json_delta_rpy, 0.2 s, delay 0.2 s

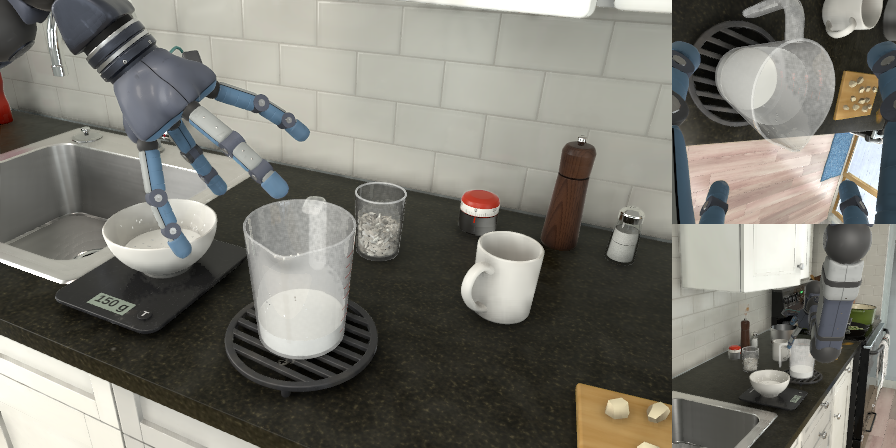R 486 -247 1124, 54 -27 -80, 5 -93 36, 150, tips 0 -86 147, 86 0 147, 0 86 147, -86 0 147. Base. Camera 328 -750 1352, 42 78 -46, 89 -46 2

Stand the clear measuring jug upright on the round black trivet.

{"arm": {"position": {"x": -1.6, "y": 1.0, "z": 2.1}}}
